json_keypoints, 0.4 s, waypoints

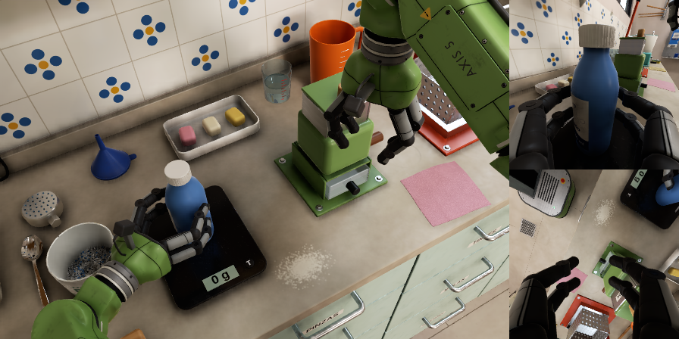R 618 -145 241, 0 0 -100, 87 49 0, 44, tips 18 -30 146, 18 30 146, -18 30 147, -18 -30 146. L 747 117 104, 52 -85 -10, -85 -52 1, 58, tips 18 38 146, 18 -37 147, -18 -36 146, -18 37 146. Camera 292 177 694, 60 -26 -75, -46 -88 -7
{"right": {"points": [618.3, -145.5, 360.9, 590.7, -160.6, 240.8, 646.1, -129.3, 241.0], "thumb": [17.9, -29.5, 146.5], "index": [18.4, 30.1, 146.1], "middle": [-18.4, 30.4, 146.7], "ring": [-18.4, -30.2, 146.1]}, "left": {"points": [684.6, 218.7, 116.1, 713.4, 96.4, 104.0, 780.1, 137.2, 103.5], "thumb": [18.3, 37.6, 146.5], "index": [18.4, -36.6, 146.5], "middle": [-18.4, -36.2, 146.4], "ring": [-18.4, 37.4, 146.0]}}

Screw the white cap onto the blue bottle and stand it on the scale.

{"right": {"points": [618.0, -145.6, 361.1, 590.3, -160.8, 241.0, 645.9, -129.3, 241.2], "thumb": [17.9, -29.6, 146.4], "index": [18.4, 29.9, 146.1], "middle": [-18.4, 29.4, 146.7], "ring": [-18.4, -29.9, 146.0]}, "left": {"points": [685.1, 218.7, 115.7, 720.3, 100.4, 103.4, 774.2, 133.3, 102.9], "thumb": [18.3, 18.3, 142.9], "index": [18.4, -5.4, 137.7], "middle": [-18.4, -5.5, 137.6], "ring": [-18.4, 6.9, 138.2]}}
